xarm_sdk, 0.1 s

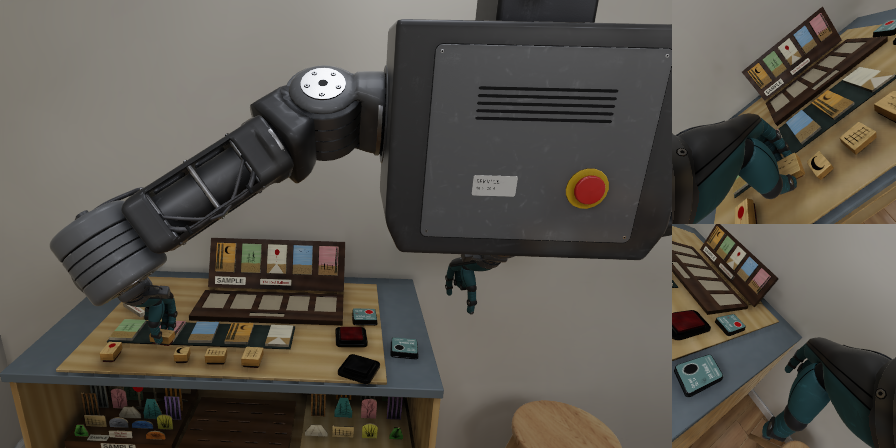R 394 -60 123, -1 0 -100, 94 34 -1, 53, tips 15 0 124, 15 93 125, 6 44 74, -10 40 66. L 273 616 73, 0 0 -100, -100 5 0, 22, tips 15 -27 124, 24 -63 126, 6 -65 125, -10 -41 58. Base. Camera -620 209 652, 95 3 -33, 4 -100 2
right.set_servo_cartesian([393.6, -59.7, 122.7, -179.4, -0.5, 109.6])
right.set_gripper_position(471)
right.move_thumb(15.2, 0.2, 124.5)
right.move_index(15.2, 93.3, 125.3)
right.move_middle(6.3, 43.6, 74.5)
right.move_ring(-10.0, 40.5, 66.4)
left.set_servo_cartesian([273.1, 616.3, 73.4, 179.9, 0.1, -93.1])
left.set_gripper_position(193)
left.move_thumb(15.1, -27.0, 124.3)
left.move_index(24.1, -63.1, 125.6)
left.move_middle(6.2, -64.6, 124.9)
left.move_ring(-9.9, -41.0, 57.7)
base.move(0.0, 0.0, 0.0)

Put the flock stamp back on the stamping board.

right.set_servo_cartesian([393.7, -60.1, 122.7, -179.4, -0.4, 109.6])
right.set_gripper_position(472)
right.move_thumb(15.1, -0.1, 124.5)
right.move_middle(6.3, 44.4, 74.3)
right.move_ring(-10.0, 40.6, 66.4)
left.set_servo_cartesian([271.7, 560.4, 75.2, 179.9, -0.1, -95.1])
left.set_gripper_position(63)
left.move_thumb(19.3, -62.5, 108.5)
left.move_index(21.0, -43.8, 118.3)
left.move_middle(5.3, -48.4, 117.2)
left.move_ring(-9.9, -41.4, 56.9)
base.move(-0.1, 0.0, 0.0)
